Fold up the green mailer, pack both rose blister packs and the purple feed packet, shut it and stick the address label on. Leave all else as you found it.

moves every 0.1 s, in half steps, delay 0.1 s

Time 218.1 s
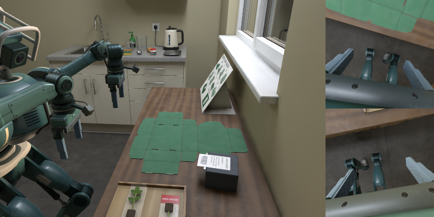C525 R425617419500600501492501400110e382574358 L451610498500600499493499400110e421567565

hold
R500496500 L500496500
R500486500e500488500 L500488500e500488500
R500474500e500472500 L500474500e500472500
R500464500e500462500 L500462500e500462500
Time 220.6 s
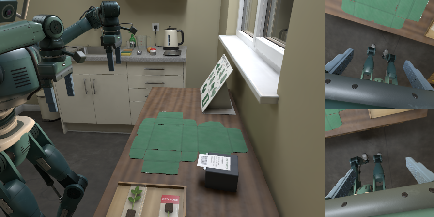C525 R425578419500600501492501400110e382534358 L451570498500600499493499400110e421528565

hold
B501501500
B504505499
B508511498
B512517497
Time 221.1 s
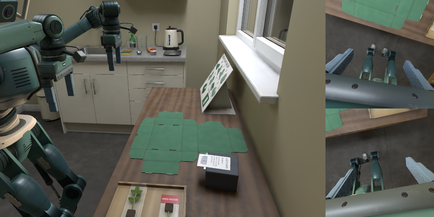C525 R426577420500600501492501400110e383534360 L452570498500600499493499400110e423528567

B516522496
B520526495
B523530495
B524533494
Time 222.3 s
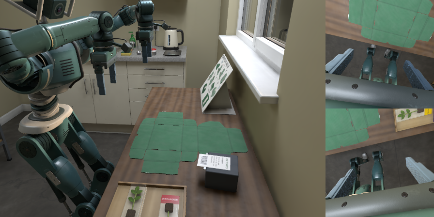C525 R455577452500600501487501401110e410534394 L486570529500600499488499401110e459528599

B510514497
B506509499
hold
hold
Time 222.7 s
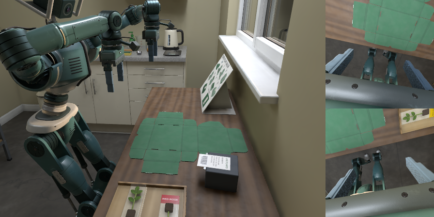C525 R459577457500600501487501401110e413534397 L490570533499600499487499401110e463528602

hold
hold
hold
hold
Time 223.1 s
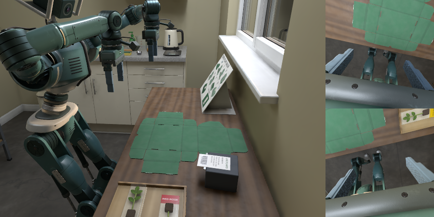C525 R459577456500600501487501401110e413534397 L490570533500600499487499401110e463528602

L500500498
L497502492496498502500
L492504485491494505500
L489504477487490508500e500504504
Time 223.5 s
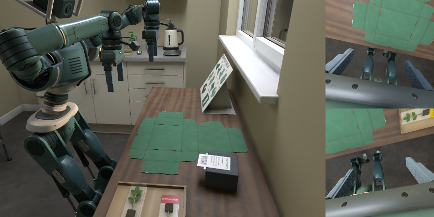C525 R459577456500600501487501401110e413534397 L490570532499600498488498401110e463528602

L484506466481488510500e500502502
L480504454476484515500e500506504
L476502449472478520500e503510506
L473496441467474524500e505512505
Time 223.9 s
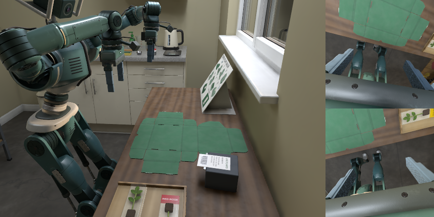C525 R459577457500600501487501401110e413534397 L486571525492598484498484401110e464529602

L472490433463470531500e503512508
L471482429462464535500e503514508
L475472425461458543500e505516507
L478458422460454549500e505518507
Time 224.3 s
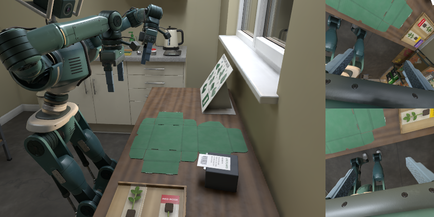C525 R459577457500600501487501401110e413534397 L480569511478587457526462411110e464531604

L489448423459448557500e505522509
L499438428458444566500e503520512
L516430434459442574500e503520512
L536428445461440579500e503522510
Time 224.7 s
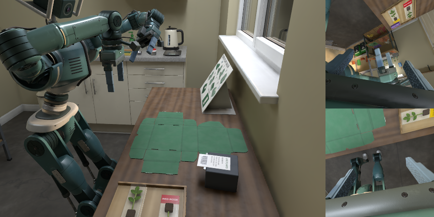C525 R459577457500600501487501401110e413534397 L478556493470552420577464448110e466536605

L555430457462438587500e503524512
L573436471463436593500e503526512
L593448487464436599500e503526512
L607466503464436603500e502526514
